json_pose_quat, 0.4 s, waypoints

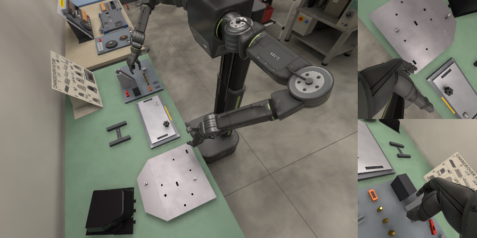R 464 -256 1013, 1 0 -100, 92 40 1, 27, tips 13 12 104, 12 67 105, 5 37 62, -9 33 55, -18 33 50. L 351 331 1021, 23 -84 -48, -17 -52 83, 81, tips 13 11 103, 17 -89 104, 3 -90 105, -11 -90 102, -24 -88 86. Base. Camera 469 699 1701, -13 -56 -82, -92 38 -11
{"right": {"position": [0.464, -0.256, 1.013], "rotation": [0.002, 0.549, 0.836, 0.002], "gripper": 0.027, "thumb": [0.013, 0.012, 0.104], "index": [0.012, 0.067, 0.105], "middle": [0.005, 0.037, 0.062], "ring": [-0.009, 0.033, 0.055], "little": [-0.018, 0.033, 0.050]}, "left": {"position": [0.351, 0.331, 1.021], "rotation": [0.487, 0.861, -0.015, 0.144], "gripper": 0.081, "thumb": [0.013, 0.011, 0.103], "index": [0.017, -0.089, 0.104], "middle": [0.003, -0.090, 0.105], "ring": [-0.011, -0.090, 0.102], "little": [-0.024, -0.088, 0.086]}, "base": [0.000, 0.000, 0.000]}

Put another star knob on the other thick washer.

{"right": {"position": [0.483, -0.437, 1.000], "rotation": [0.001, 0.638, 0.770, 0.000], "index": [0.013, 0.067, 0.105], "ring": [-0.008, 0.034, 0.055]}, "left": {"position": [0.352, 0.330, 1.022], "thumb": [0.013, 0.010, 0.103], "middle": [0.004, -0.089, 0.105], "ring": [-0.010, -0.089, 0.103]}}
